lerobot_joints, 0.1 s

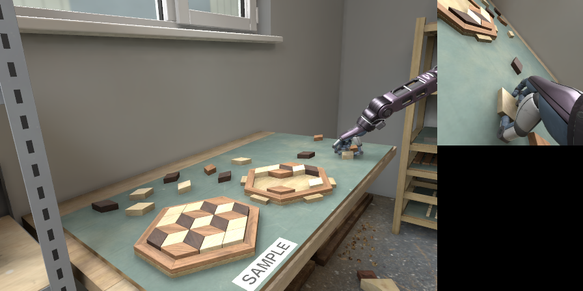R joints 95 68 -123 101 63 -28 36, 509 -300 18, 0 1 -100, 97 26 0, 26, tips 13 12 90, 13 66 91, 5 37 62, -8 33 55, -18 33 50. Torso joints 593. Base. Camera 274 788 359, 58 -77 -26, -80 -59 -5
{"j1.pos": 95.1, "j2.pos": 67.8, "j3.pos": -122.8, "j4.pos": 100.9, "j5.pos": 62.7, "j6.pos": -28.3, "j7.pos": 36.2, "grip.pos": 33, "thumb_x.pos": 12.7, "thumb_y.pos": 12.4, "thumb_z.pos": 90.4, "index_x.pos": 13.4, "index_y.pos": 65.9, "index_z.pos": 91.0, "middle_x.pos": 5.3, "middle_y.pos": 36.7, "middle_z.pos": 62.1, "ring_x.pos": -8.0, "ring_y.pos": 33.4, "ring_z.pos": 55.5, "little_x.pos": -17.6, "little_y.pos": 33.0, "little_z.pos": 49.8, "t1.pos": 592.5, "forward.pos": 0.0, "left.pos": 0.0, "turn_left.pos": 0.0}

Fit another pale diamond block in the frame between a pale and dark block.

{"j1.pos": 95.1, "j2.pos": 67.8, "j3.pos": -122.8, "j4.pos": 100.9, "j5.pos": 62.7, "j6.pos": -28.4, "j7.pos": 36.2, "grip.pos": 24, "thumb_x.pos": 13.7, "thumb_y.pos": 17.3, "thumb_z.pos": 90.4, "index_x.pos": 13.4, "index_y.pos": 60.9, "index_z.pos": 91.0, "middle_x.pos": 5.3, "middle_y.pos": 36.8, "middle_z.pos": 62.2, "ring_x.pos": -8.1, "ring_y.pos": 33.3, "ring_z.pos": 55.4, "little_x.pos": -17.9, "little_y.pos": 33.1, "little_z.pos": 49.4, "t1.pos": 592.5, "forward.pos": -0.1, "left.pos": 0.0, "turn_left.pos": 0.0}
